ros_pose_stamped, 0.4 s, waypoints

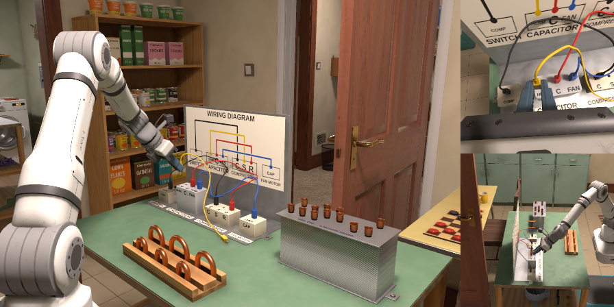R 621 387 963, 66 -4 -75, -6 -100 0, 11. Base. Camera -118 -631 1296, 67 70 -23, 72 -69 -1
pose: {position: {x: 0.6207, y: 0.3869, z: 0.9631}, orientation: {x: 0.935, y: -0.028, z: 0.355, w: 0.011}}
gripper: {position: 0.0112}
base: {forward: 0.0000, left: 0.0000, turn_left: 0.000}

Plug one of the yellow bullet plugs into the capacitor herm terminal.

pose: {position: {x: 0.6341, y: 0.3778, z: 0.9514}, orientation: {x: 0.925, y: 0.015, z: 0.380, w: -0.008}}
gripper: {position: 0.0003}
base: {forward: -0.0001, left: 0.0000, turn_left: 0.000}
